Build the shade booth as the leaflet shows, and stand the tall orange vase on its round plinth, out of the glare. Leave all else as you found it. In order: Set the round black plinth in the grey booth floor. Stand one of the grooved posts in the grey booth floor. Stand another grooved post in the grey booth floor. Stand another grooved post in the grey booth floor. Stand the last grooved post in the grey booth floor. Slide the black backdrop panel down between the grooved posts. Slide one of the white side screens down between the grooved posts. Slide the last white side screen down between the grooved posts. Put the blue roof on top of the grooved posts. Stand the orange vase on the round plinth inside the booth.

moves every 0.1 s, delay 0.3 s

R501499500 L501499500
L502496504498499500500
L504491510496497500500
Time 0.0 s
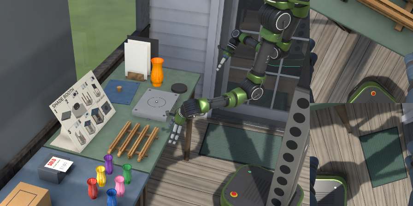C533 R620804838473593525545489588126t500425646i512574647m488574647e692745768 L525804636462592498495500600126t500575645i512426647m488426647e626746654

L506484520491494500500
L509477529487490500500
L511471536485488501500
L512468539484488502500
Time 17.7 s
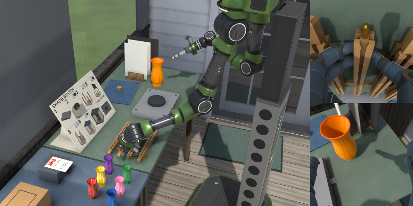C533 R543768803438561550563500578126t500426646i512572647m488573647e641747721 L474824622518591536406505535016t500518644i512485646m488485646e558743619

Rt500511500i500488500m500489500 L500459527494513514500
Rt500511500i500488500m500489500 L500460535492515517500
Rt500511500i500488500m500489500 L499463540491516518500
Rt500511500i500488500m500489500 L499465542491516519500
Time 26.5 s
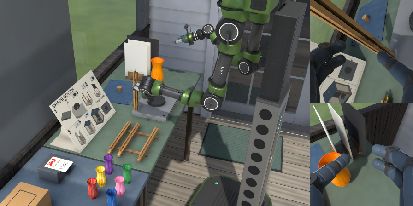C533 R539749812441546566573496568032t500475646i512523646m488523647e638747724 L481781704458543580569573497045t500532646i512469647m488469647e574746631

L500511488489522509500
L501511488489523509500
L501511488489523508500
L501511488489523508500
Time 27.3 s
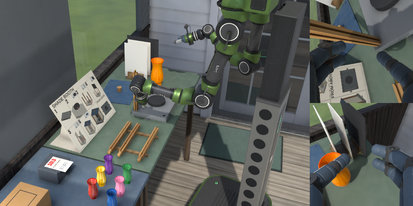C533 R539749812441546566573496568032t500475646i512523646m488523647e638747724 L481789697488557581541577451045t500532646i512469647m488469647e563744634

L501508489489523507500
L501508489490523507500
L501508490490524507500
L501507490490524507500
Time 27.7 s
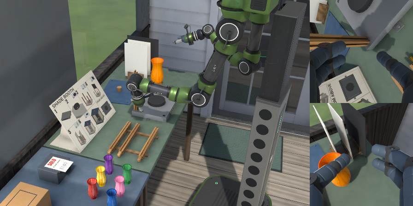C533 R539749812441546566573496568032t500475646i512523646m488523647e638747724 L481792693503566575520573435045t500532646i512469647m488469647e559743636

L501506490489524506500
L501506490489523506500
L500505491489523506500
L500505491489523506500
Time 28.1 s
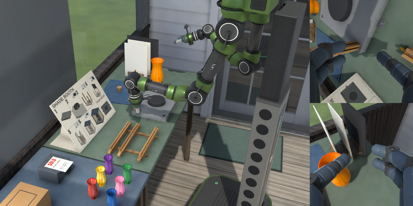C533 R539749812441546566573496568032t500475646i512523646m488523647e638747724 L482795690514573567500567426045t500532646i512469647m488469647e555742638

L500505492489524505500
L500505492489524505500
L499505493488524505500
L499504493488523505500
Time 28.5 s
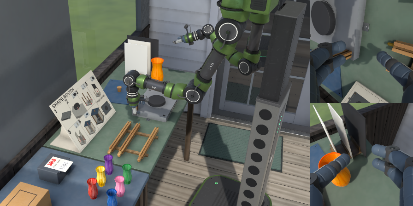C533 R539749812441546566573496568032t500475646i512523646m488523647e638747724 L482798686525582551474556422045t500532646i512469647m488469647e553741640

L499504494488523505500
L499504494488523505500
L499504495488524504500
L499504495488524504500
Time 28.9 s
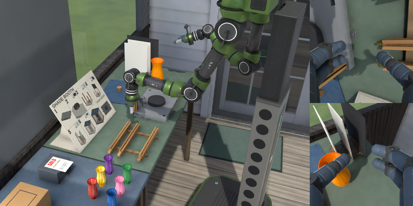C533 R539749812441546566573496568032t500475646i512523646m488523647e638747724 L482799684532589533451545425045t500532646i512469647m488469647e551740643

L499505495488524504500
L499505495488523504500
L498505495488523504500
L498505495488523504500
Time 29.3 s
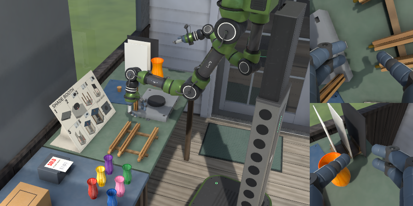C533 R539749812441546566573496568032t500475646i512523646m488523647e638747724 L481801682533593512431533435045t500532646i512469647m488469647e551739645

L498505495488523504500
L499505495488523504500
L499506496488523504500
L499506496488523504500
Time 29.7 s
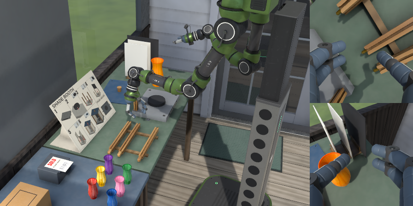C533 R539749812441546566573496568032t500475646i512523646m488523647e638747724 L481803680531595494418524449045t500532646i512469647m488469647e552739648

L498506496488523504500
L498506496488523504500
L498507496488523504500
L499509496487523504500
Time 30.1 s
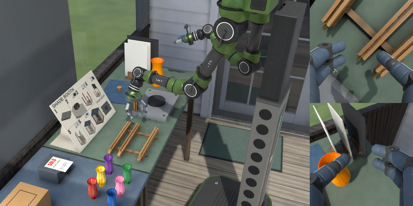C533 R539749812441546566573496568032t500475646i512523646m488523647e638747724 L480805678522594473405514471045t500532646i512469647m488469647e554740649

L499510496487524504500
L499511496487523504500
L499513496488523504500
L500515497489521504500
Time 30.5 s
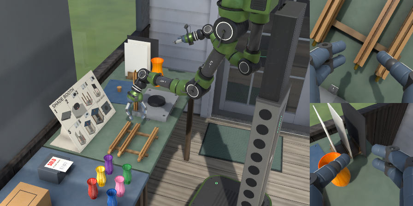C533 R539749812441546566573496568032t500475646i512523646m488523647e638747724 L478807677510590457400508494045t500532646i512469647m488469647e558741649

L500515498491518503500
L500513499493514503500
hold
L501505499
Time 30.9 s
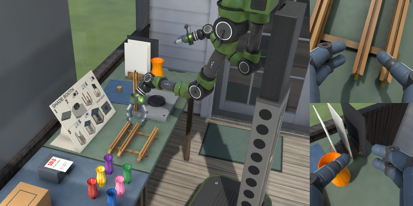C533 R539749812441546566573496568032t500475646i512523646m488523647e638747724 L478811675494583444402505518045t500532646i512469647m488469647e561742648

L501502499499502500500
hold
hold
L500499499
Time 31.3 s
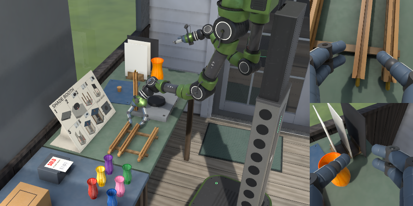C533 R539749812441546566573496568032t500475646i512523646m488523647e638747724 L477814675485579440404504529045t500532646i512469647m488469647e563742647

L500500499t500496500i500504500m500504500
L500507499t500495500i500505500m500505500
L501515499t500495500i500505500m500505500
L501521499t500495500i500505500m500505500
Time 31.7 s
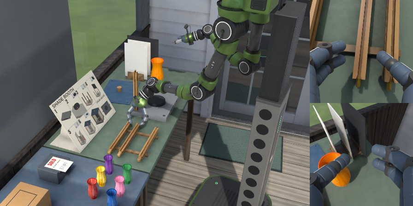C533 R539749812441546566573496568032t500475646i512523646m488523647e638747724 L477814675485579440405504530045t500532646i512469647m488469647e563743647

L501523499t500495500i500505500m500505500
L501520499t500495500i500505500m500505500
L501515499t500495500i500505500m500505500
L501509499t500495500i500505500m500505500
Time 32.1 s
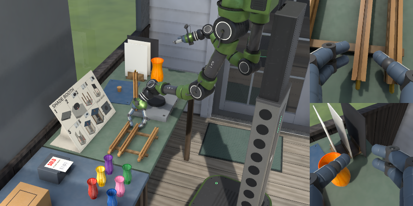C533 R539749812441546566573496568032t500475646i512523646m488523647e638747724 L477819675485578440405504530033t500525646i512475647m488475647e562742648

Lt500495500i500505500m500505500
Lt500495500i500505500m500505500
Lt500499500i500501500m500505500
Lt500491496i500507497m500507497
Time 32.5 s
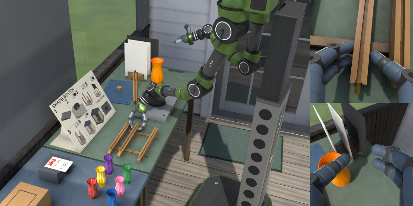C533 R539749812441546566573496568032t500475646i512523646m488523647e638747724 L477824675485578440405504530021t500519646i512481647m488481647e560741650

Lt500481491i500515494m500514494
Lt500473486i500520491m500520491
Lt500475488
L501497499t500476488i500520492
L501488499
L502477501501500500500
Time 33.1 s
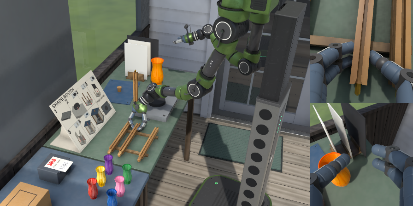C533 R539749812441546566573496568032t500475646i512523646m488523647e638747724 L477824675485579440405504530016t500516645i512483646m488483646e560741650

L507465507506499499500
L513457516510499498500
L521453528515499496500
L527452537518500495500
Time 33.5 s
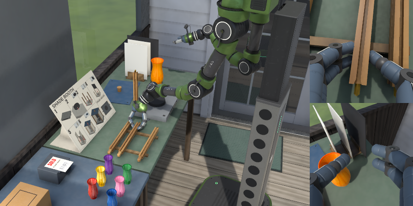C533 R539749812441546566573496568032t500475646i512523646m488523647e638747724 L477822675485579440405504530015t500516644i512483646m488483646e561742649

L530453544520500495500
L531454548521500495500
L531455550521500494500
L529455550521500494500
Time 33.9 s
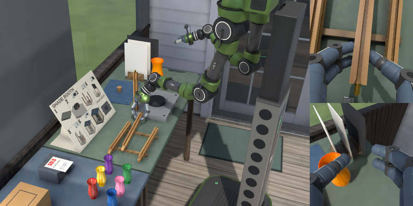C533 R539749812441546566573496568032t500475646i512523646m488523647e638747724 L482808682488587451404503529015t500516644i512483646m488483646e567744645

L526454550522500494500
L522452550522501494500
L518450550522501493500
L513449550522501493500
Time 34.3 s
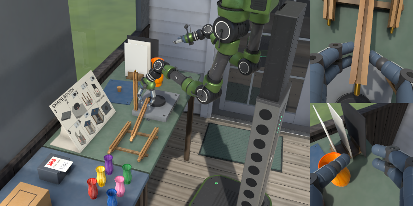C533 R539749812441546566573496568032t500475646i512523646m488523647e638747724 L492795698493596472405501530015t500516644i512483646m488483646e570745644

L508448551522501493500
L504449552522502492500
L500451554522502492500
L498454555523502491500
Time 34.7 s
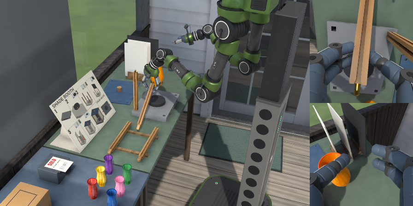C533 R539749812441546566573496568032t500475646i512523646m488523647e638747724 L498780715499600496405500531015t500516644i512483646m488483646e569744646

L496458557523502491500
L495462559524502491500
L495468560524501491500
L495473560524501490500
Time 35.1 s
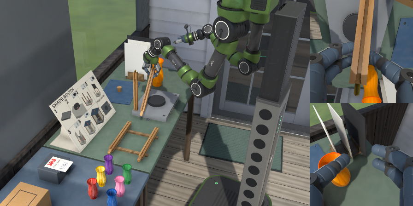C533 R539749812441546566573496568032t500475646i512523646m488523647e638747724 L498765732507598519406501533015t500516644i512483646m488483646e563741653

L495479560524501490500
L494484559524501490500
L495493555524500490500
L495502549522500490500
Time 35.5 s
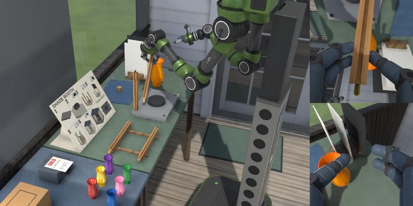C533 R539749812441546566573496568032t500475646i512523646m488523647e638747724 L497754752517589542406501535015t500516644i512483646m488483646e556737660

L497511536518500492500
L498516524514500494500
L499514511
L500509504t500477489i500520491m500520491
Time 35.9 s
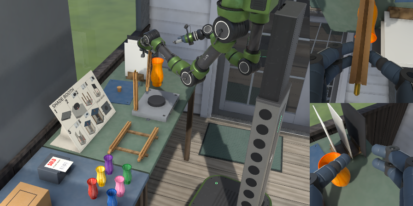C533 R539749812441547566573496568032t500475646i512523646m488523647e638747724 L495751770527573562407503536015t500516644i512483646m488483646e551733666

L500503500502499500500
L501501499
hold
hold
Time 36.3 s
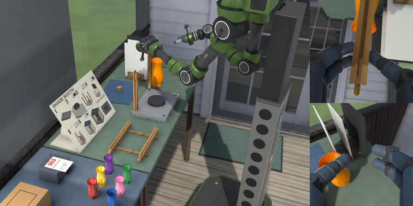C533 R539749812441547566573496568032t500475646i512523646m488523647e638747724 L494755777530564570407504537015t500516644i512483646m488483646e550732666

L501503499501500499500
L501507499
L501509499
L501508499
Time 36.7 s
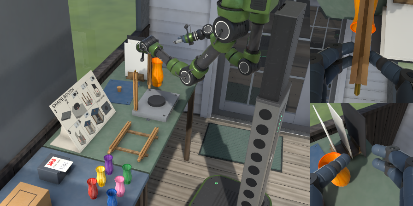C533 R539749812441546566573496568032t500475646i512523646m488523647e638747724 L495755777530564571407503536015t500516644i512484646m488483646e551732666

L501507499501500500500
L501507499
L501509498
L500510498
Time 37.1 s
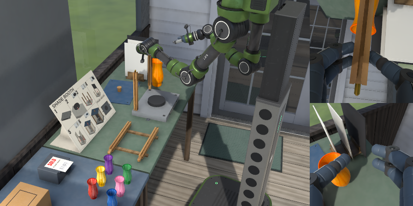C533 R539749812441546566573496568032t500475646i512523646m488523647e638747724 L495757777531563572407504536015t500516644i512484646m488484646e551732666

L500514498
L500517498
L501522498
L501525498
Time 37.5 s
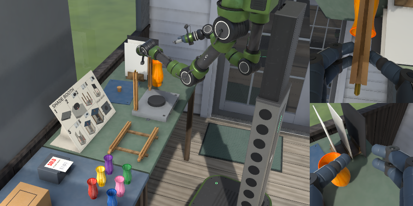C533 R539749812441546566573496568032t500475646i512523646m488523647e638747724 L495760777531562572407504536015t500516644i512484646m488484646e551733665

L501526498
L501524498
L501520498
hold
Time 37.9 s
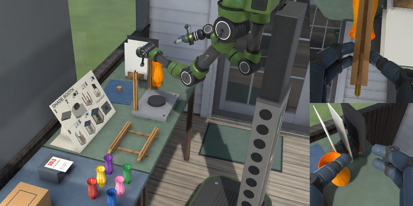C533 R540749812441546566573496568032t500475646i512523646m488523647e638747724 L494763777530561573407503536015t500516644i512484646m488484646e551732665

L502506498t500476488i500519492m500519492
L503500498
L502499498
L502499499
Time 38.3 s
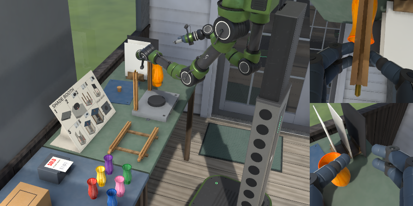C533 R539749812441546566573496568032t500475646i512523646m488523647e638747724 L494767777530561573407503536015t500516644i512484646m488484646e551732665

hold
hold
hold
Lt500487495i500510497m500510497
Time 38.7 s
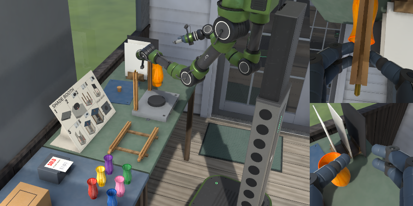C533 R539749812441547566573496568032t500475646i512523646m488523647e638747724 L494767777531562572407504536015t500516644i512484646m488483646e551733665

L501501499t500499500i500501500m500501500
Lt500502500i500499500m500499500
L500501498t500503500i500498500m500498500
L498493494t500503500i500497500m500497500
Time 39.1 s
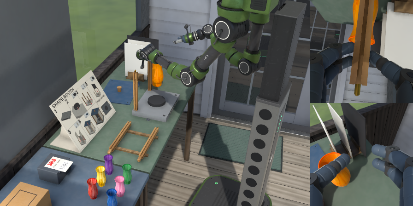C533 R539749812441546566573496568032t500475646i512523646m488523647e638747724 L495767777530562572407503536016t500516644i512483646m488483646e551733665

L496484488499500500500t500508500i500492500m500492500
L496481480495499502500t500512500i500489500m500489500
L498485472491499504500i500490500
L503498463485499506500m500494500
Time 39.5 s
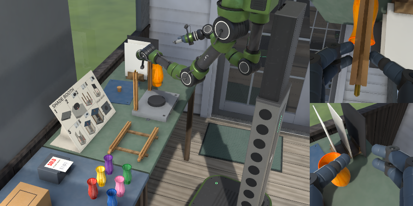C533 R539749812441547566573496568032t500475646i512523646m488523647e638747724 L494766776531562572407504536023t500520645i512480646m488480647e551733665

L506510455481499507500t500503501
L509521450478499508500
L511529447476499509500
L512533447476499510500
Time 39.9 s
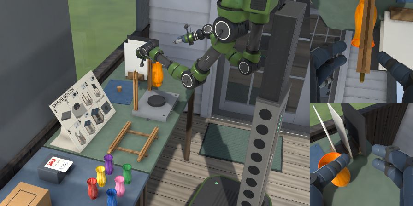C533 R539749812441546566573496568032t500475646i512523646m488523647e638747724 L494763768527571565406503535044t500531645i512470647m488470647e553735662

L511535446476499510500
L511536446476499509500
L510536445475499509500
L508535444475499509500
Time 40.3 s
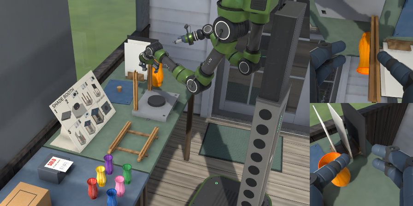C533 R539749812441546566573496568032t500475646i512523646m488523647e638747724 L497772751519587546406503533046t500532646i512469647m488469647e558739657

L507533443475499509500
L505531442475499509500
L504529440475500508500
L503526438475500508500
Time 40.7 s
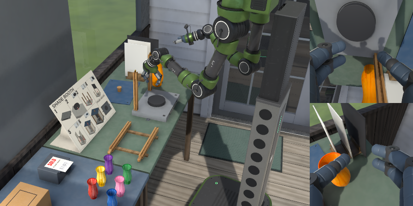C533 R539749812441546566573496568032t500475646i512523646m488523647e638747724 L499784734509597522405502531046t500532646i512469647m488469647e565742651

L503523437475500508500
L504521437475500508500
L504520436474500508500
L505520436474500507500
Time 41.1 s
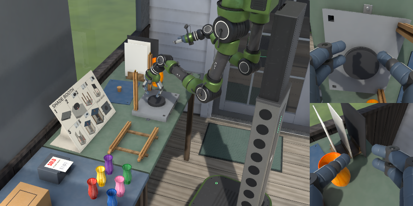C533 R539749812441546566573496568032t500475646i512523646m488523647e638747724 L500793715501600496405502530046t500532646i512469647m488469647e570744645

L505520436474500507500
L506522436475500507500
L506523437475501507500
L506526441476501507500
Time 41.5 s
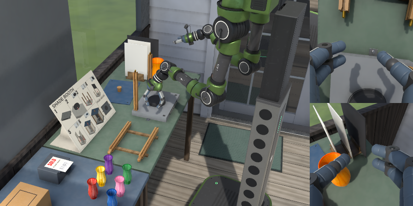C533 R539749812441546566573496568032t500475646i512523646m488523647e638747724 L501800695493595469405503530046t500532646i512469647m488469647e575746639

L505527447477501507500
L504527460481500506500
L504526472485500505500
L502518485
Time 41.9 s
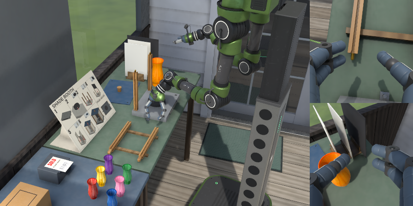C533 R539749812441546566573496568032t500475646i512523646m488523647e638747724 L503807675486583446405504529046t500532646i512469647m488469647e580747634

hold
hold
hold
L501500499
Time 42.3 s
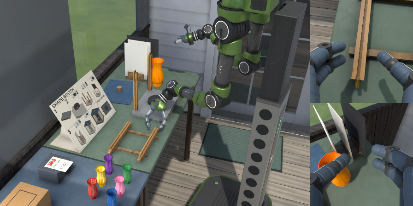C533 R539749812441546566573496568032t500475646i512523646m488523647e638747724 L504814666483572433404504529046t500532646i512469647m488469647e580747633

hold
L501501499t500495500i500504500m500504500
L501508499t500494500i500505500m500505500
L502515499t500494500i500505500m500505500
L501521500t500494500i500505500m500505500
L501524500t500494500i500505500m500505500
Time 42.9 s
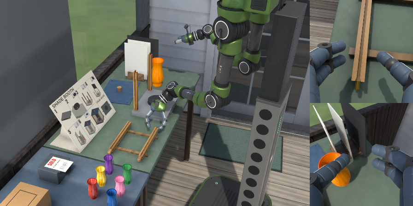C533 R539749812441546566573496568032t500475646i512523646m488523647e638747724 L504815666482572433404503529045t500531646i512470647m488470647e580747633

L501520500t500494500i500505500m500505500
L501515499t500494500i500505500m500505500
L501509499t500494500i500505500m500505500
Lt500494500i500505500m500505500
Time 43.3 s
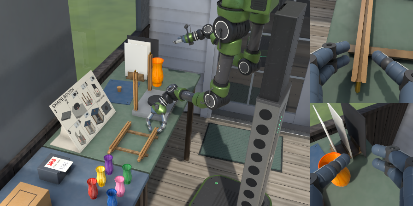C533 R539749812441546566573496568032t500475646i512523646m488523647e638747724 L504820666482572433404504529031t500524646i512476647m488476647e579747635

Lt500494500i500505500m500505500
Lt500495498i500503499m500504499
Lt500485493i500511496m500511496
Lt500476487i500518492m500518492
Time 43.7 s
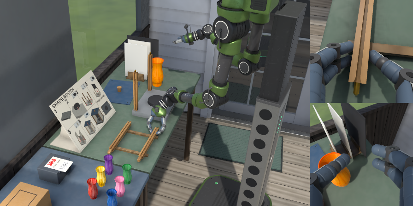C533 R539749812441546566573496568032t500475646i512523646m488523647e638747724 L504824666482572433404504529019t500517646i512481647m488481647e578747636

Lt500474486i500520491m500521491
Li500521492
L501498499m500522491
L501488499
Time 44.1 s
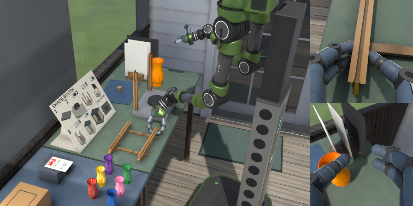C533 R539749812441546566573496568032t500475646i512523646m488523647e638747724 L504824666482572433404503529016t500515645i512482646m488482647e578747636

L501476500501500499500t500476488
L502459505507500497500
L504447510513500495500
L505441516519500494500
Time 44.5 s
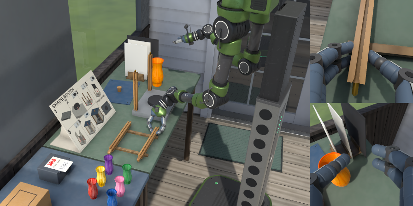C533 R539749812441546566573496568032t500475646i512523646m488523647e638747724 L504823666482572433404503529015t500514645i512482647m488482647e578747636

L507442520522500493500
L507445523523500492500
L508447524523500492500
L508449525523500492500
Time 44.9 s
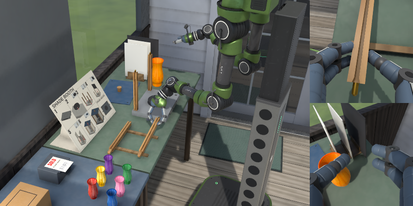C533 R539749812441546566573496568032t500475646i512523646m488523647e638747724 L505808670486582444405504529015t500514645i512482647m488482647e582747630

L508451524524500492500
L508454523524500492500
L508456522524500492500
L509457521524500492500
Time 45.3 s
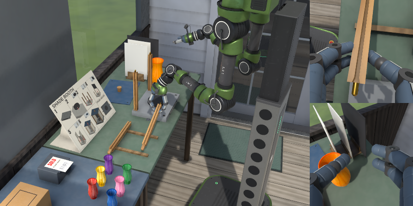C533 R539749812441546566573496568032t500475646i512523646m488523647e638747724 L507792678494594466405504530015t500514645i512482647m488482647e585747627

L508459520524501492500
L509461518524501492500
L508463517524501491500
L508464517524500491500t500477488i500521490
